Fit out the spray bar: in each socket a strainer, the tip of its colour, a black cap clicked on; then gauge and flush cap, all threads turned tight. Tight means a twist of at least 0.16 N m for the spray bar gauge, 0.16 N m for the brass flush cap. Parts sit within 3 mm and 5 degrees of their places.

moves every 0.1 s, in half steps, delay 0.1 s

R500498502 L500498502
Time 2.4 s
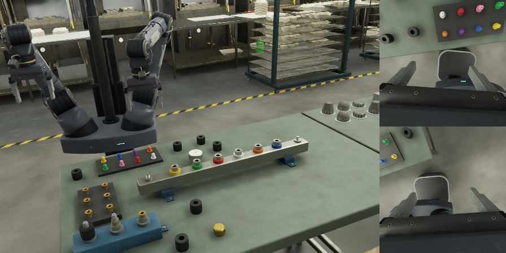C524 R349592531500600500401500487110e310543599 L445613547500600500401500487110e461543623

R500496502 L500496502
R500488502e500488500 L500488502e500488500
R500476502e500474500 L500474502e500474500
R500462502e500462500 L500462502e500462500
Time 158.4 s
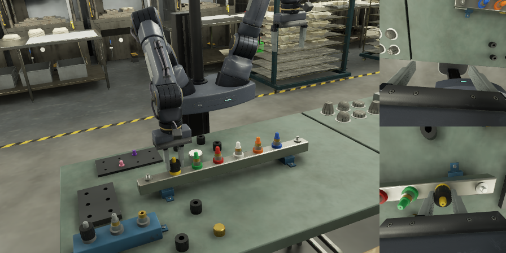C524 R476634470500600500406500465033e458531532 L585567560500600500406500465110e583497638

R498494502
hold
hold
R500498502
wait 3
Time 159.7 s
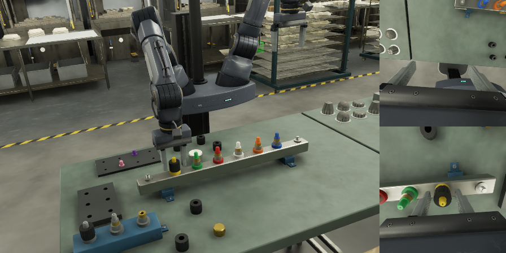C524 R476634470500600500406500465050e458531532 L585567560500600500406500465110e583497638

R500492502
R500474502
R499454506
R499436512
R499436533
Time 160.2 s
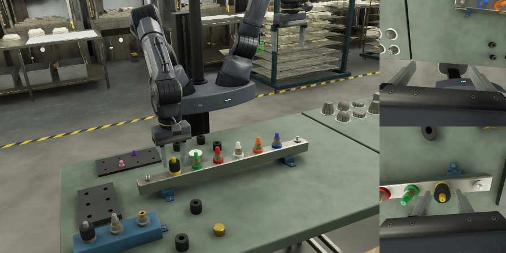C524 R475629470500600500406500465050e458528534 L585567560500600500406500465110e583497638

R498456565
R495484597
R496502610
R494510609
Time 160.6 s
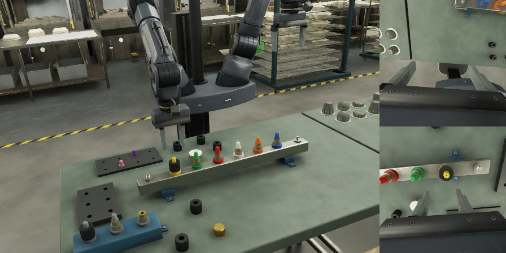C524 R475621482500600500406500465050e455517543 L585567561500600500406500465110e583497638

R496514610
R496518610
R497522608
R497528606
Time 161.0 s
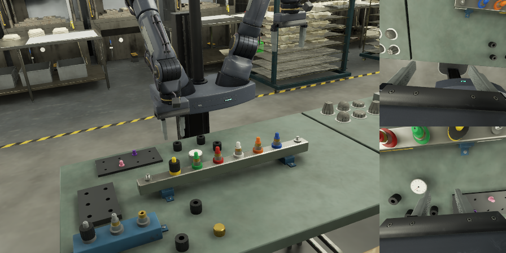C524 R475624504500600499406499465050e452508553 L585567561500600500406500465110e583497638

R496532603
R495536599
R495538587
R497540571
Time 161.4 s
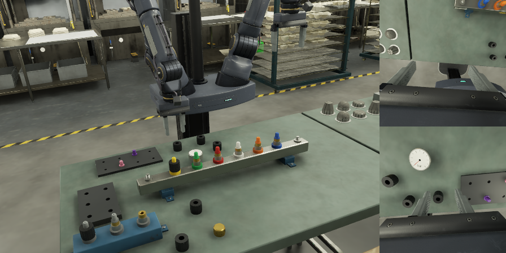C524 R474630525500600500406500465050e452505559 L585567561500600500406500465110e583497638

R499540553
R499536534
R498528518
R498520510
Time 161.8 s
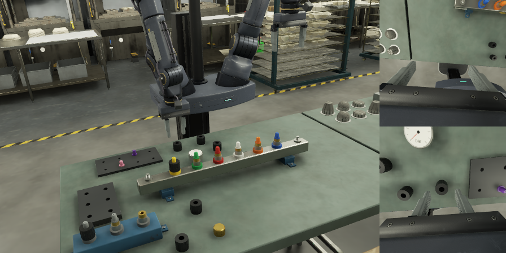C524 R474638536500600500406500465050e457506556 L585567560500600500406500465110e583497638

R499510504
hold
hold
hold
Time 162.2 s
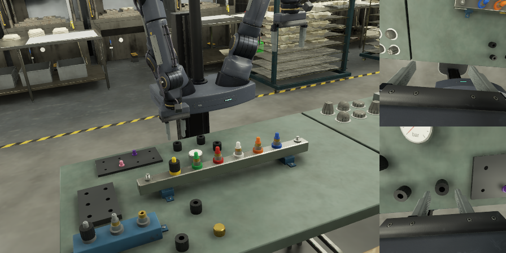C524 R474641537500600500406500465050e460508554 L585567561500600500406500465110e583497638

R502516502
R502536502
R500548502
R500544502
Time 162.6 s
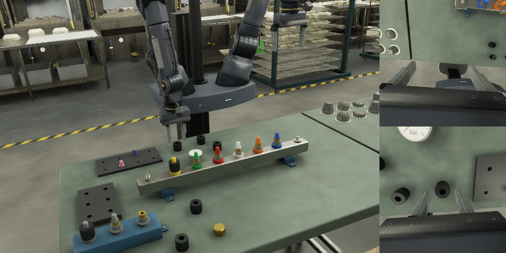C524 R474646537500600500406500465050e462510551 L585567561500600500406500465110e583497638

R499534504
R499522504
hold
hold
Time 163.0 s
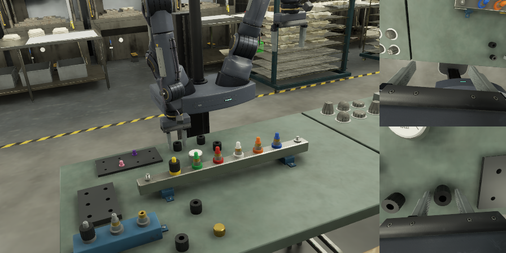C524 R474653537500600500406500465050e468516544 L585567561500600500406500465110e583497638

hold
R500500500500500500472
hold
hold
hold
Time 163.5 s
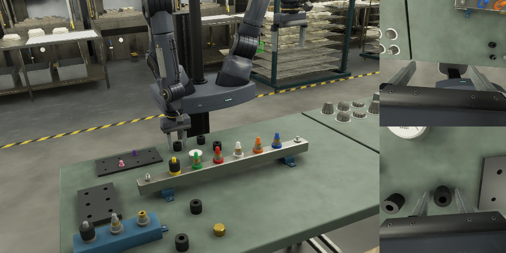C524 R474653537500600500406500465050e468517544 L585567561500600500406500465110e583497638

hold
hold
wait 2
R500488502
R500472502
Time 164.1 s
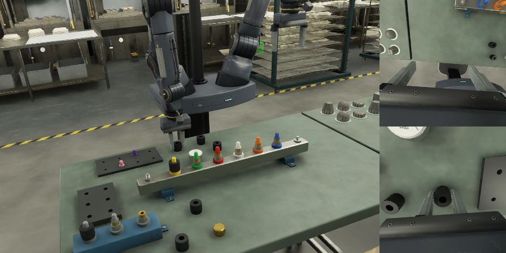C524 R474653537500600500406500465032e468517544 L585567561500600500406500465110e583497638

R504448499
R512428490
R527416477
R543414464
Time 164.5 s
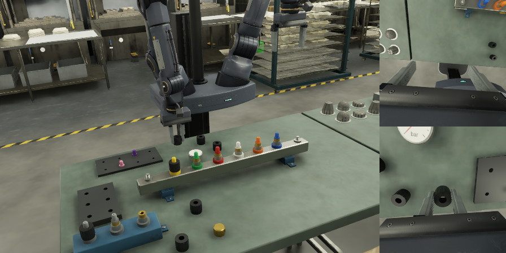C524 R475643536500600500406500465032e462509552 L585567561500600500406500465110e583497638

R558418449
R568432443
R576444435
R582454432
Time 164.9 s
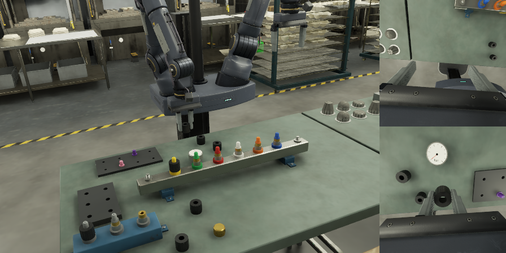C524 R484629528500600500406500465032e458504560 L585567561500600500406500465110e583497638

R583464430
R583470430
R583478428
R586482427
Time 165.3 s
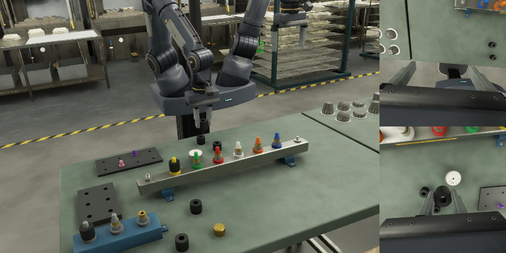C524 R503619512499600500406500465032e466507555 L585567560500600500406500465110e583497638

R581488430
R573494436
R561500448
R550502458
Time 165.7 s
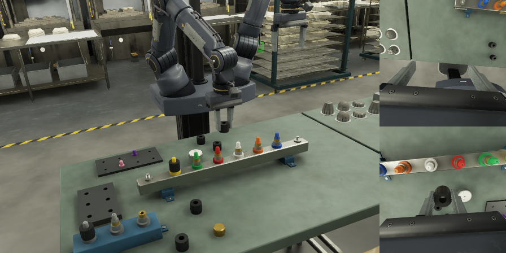C524 R517617499499600501406500465032e477515547 L585567560500600500406500465110e583497638

R537502469
R523506478
R513506488
hold
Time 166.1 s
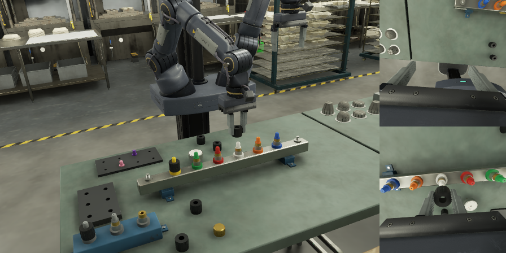C524 R528618490500600500406500465032e483522543 L585567561500600500406500465110e583497638

hold
hold
R498498500
R498502500
